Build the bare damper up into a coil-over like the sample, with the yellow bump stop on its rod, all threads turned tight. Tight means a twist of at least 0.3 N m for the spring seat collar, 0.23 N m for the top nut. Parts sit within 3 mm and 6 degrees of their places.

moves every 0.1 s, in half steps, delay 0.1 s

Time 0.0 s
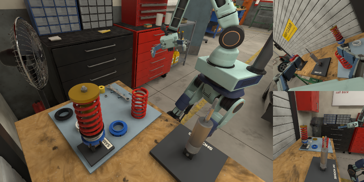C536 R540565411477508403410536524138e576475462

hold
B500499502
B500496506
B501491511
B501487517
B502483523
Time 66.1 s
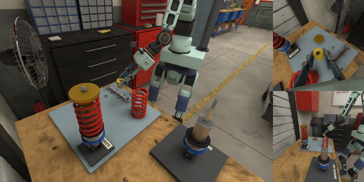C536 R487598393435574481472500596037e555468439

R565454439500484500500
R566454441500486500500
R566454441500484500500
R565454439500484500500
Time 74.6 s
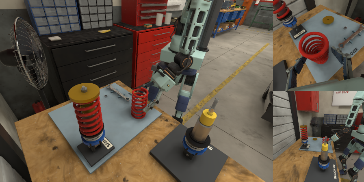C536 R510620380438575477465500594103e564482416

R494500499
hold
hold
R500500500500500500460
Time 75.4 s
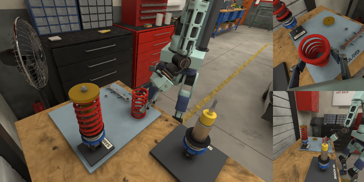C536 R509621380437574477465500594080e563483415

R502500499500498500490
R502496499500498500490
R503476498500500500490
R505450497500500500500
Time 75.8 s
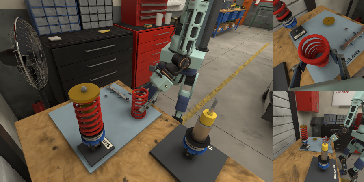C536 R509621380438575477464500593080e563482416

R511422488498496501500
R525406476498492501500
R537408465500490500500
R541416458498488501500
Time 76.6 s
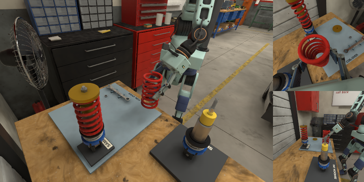C536 R520590367441575469453500588080e572465439

R542420455500486500500
R542420455500486500500
R544418454498486501500
R545418455498484501500
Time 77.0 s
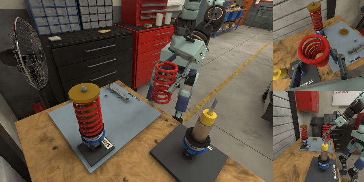C536 R529573357445575463444500583080e573462448

R545418455498484501500
R544418454498486501500
R544418454498486501500
R545422455497486499500
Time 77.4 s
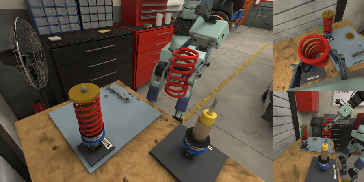C536 R539556347449575457435499576080e573460453

R549430450497486499500
R555442441498488501500
R560468435
R560488435
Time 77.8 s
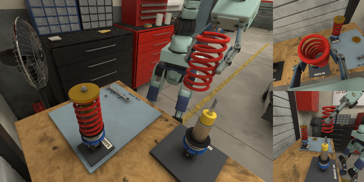C536 R551541333453575453428499570080e575462448

R547498449497498499500
R529498468
R511494488
hold
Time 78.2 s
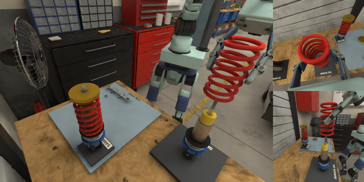C536 R559542324454575452428500569080e576464441

hold
hold
hold
hold
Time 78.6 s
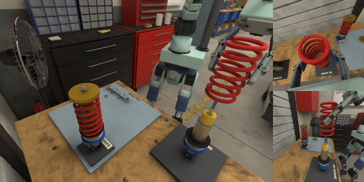C536 R559542323454574452428500569080e576465441

hold
R502494503
R502492503
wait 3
R499514503
R498536501
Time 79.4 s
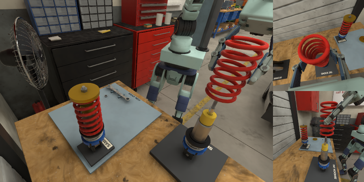C536 R560542323454574451428500569080e576465441

R498560501
R500570500
R501578502
R501578502
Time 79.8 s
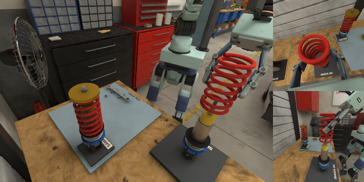C536 R559555323454574451428500569080e577467437

R502580503
R502578503
R501572502
R499566503
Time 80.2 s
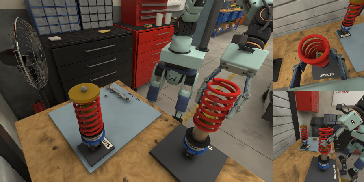C536 R559573323454574451427500569080e579471429

R501550504
R502530503e516514484
R501508502498500501500
hold
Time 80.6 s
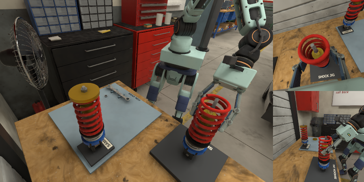C536 R559586323454575452427500569080e583476423

hold
hold
hold
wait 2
R501500504498500501500
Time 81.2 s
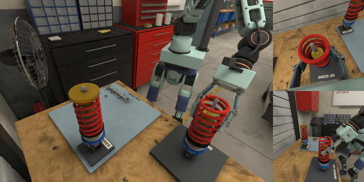C536 R559586323454574451427500569080e583476423

R502508506
R504512507499500503500
R502510503
hold
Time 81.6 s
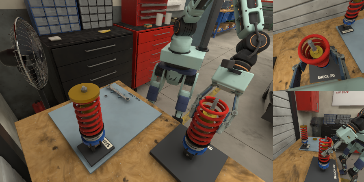C536 R560588323454574451427500569080e584476422

hold
R499496503
hold
hold
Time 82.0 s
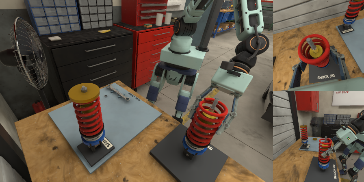C536 R560590324453574451427500569080e584477422

hold
R501500502500500500528
hold
hold
hold
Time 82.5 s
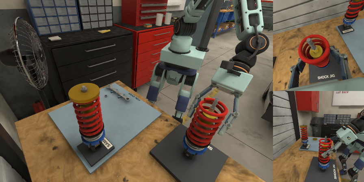C536 R560589324453573451427500569102e584477422

hold
hold
R508496509
R522488526
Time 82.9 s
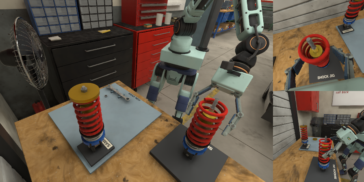C536 R560589324453574451427500569108e584477422

R537476547498502501500
R546470565
R525472577494506506500
R486480582491512511500
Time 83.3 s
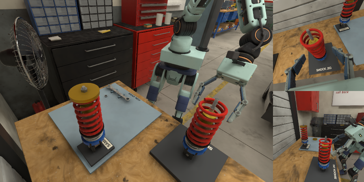C536 R568584335452572450428500569108e587472429

R449490578487516513500
R428498568487518516500
R416506562488520515500
R410514553492520513500
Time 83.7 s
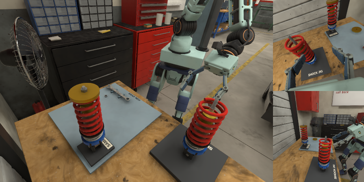C536 R554583353438561450438501578108e588467437

R405520545496518508500
R406526539498518504500
R404530536499520503500
R403532532502518499500
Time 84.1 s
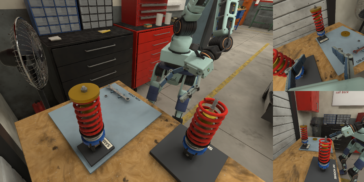C536 R533588362429557458450500586108e586470432

R404532529502518496500
R401534528502518496500
R403536524504516495500
R400536524503518493500
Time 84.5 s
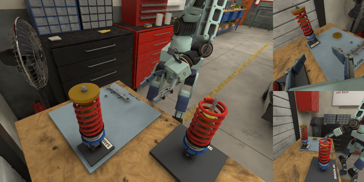C536 R514595368426559468460500592108e581473427

R403536524502518492500
R403536524503516493500
R405536523503516493500
R402538523502518492500
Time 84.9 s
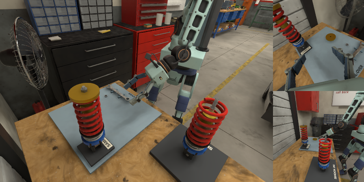C536 R490604374426564480474500597108e569480418

R400538524502518492500e453536469
R403536524500516493500e452538472
R401536526500516493500
R401536526502516492500
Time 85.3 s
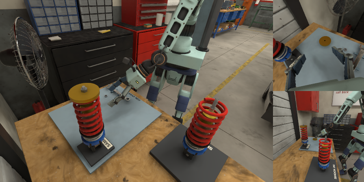C536 R468612379428569491487500599108e557488411

R403536524502516492500
R409534523500516493500
R427528518499512496500
R448520513499508496500
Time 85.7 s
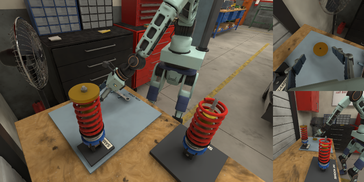C536 R451619384431573499498500600108e547496409

R471510507501506497500
R488502503
hold
hold
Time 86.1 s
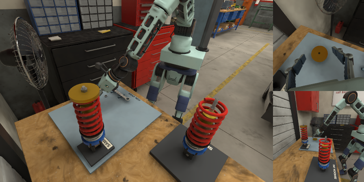C536 R445621385432574501502500600108e540499409

hold
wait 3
R501500497
hold
hold
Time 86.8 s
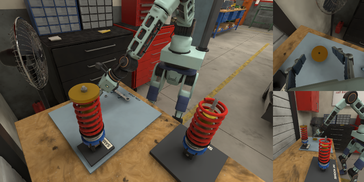C536 R445621385432574501501500600108e540499409

hold
R488516501
R476534500
R470550499
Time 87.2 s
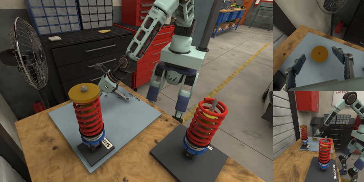C536 R444624385432574501501500600108e539500409

R474554498
R484546498
R494532499498498501500
R501516497
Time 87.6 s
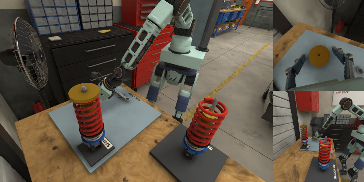C536 R439634385432574501502500600108e535511405

R502506499
hold
hold
R500500500500500500460
R500500500500500500460
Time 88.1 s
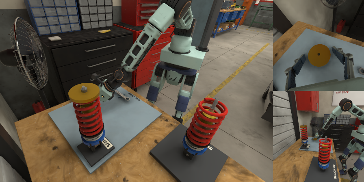C536 R439636385432574501501500600108e536513403

R500500500500500500460
R500500500500500500460
R500500500500500500460
R500500500500500500490
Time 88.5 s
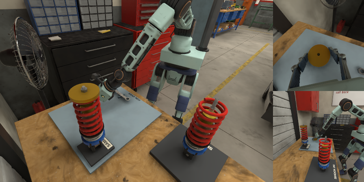C536 R439635385432573501501500600084e536513403

R500500500500500500490
R500500500500500500490
R500496500
R502478499
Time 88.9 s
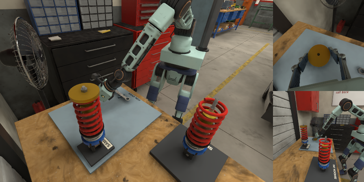C536 R439635385432574501501500600084e536513403

R507454496500498500500
R525436488500494500500
R546426479500490500500
R565432468500486500500
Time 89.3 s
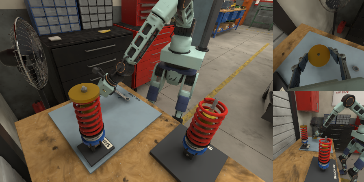C536 R445623382432573497496500600084e541501407

R573444465500484500500
R576448463500484500500
R578446462502484499500
R578446462502484499500
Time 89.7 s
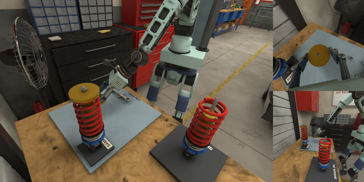C536 R461610374433574489484500599084e552489412

R578446462500484500500
R580448461500482500500
R578448462500482500500
R577448460500482500500
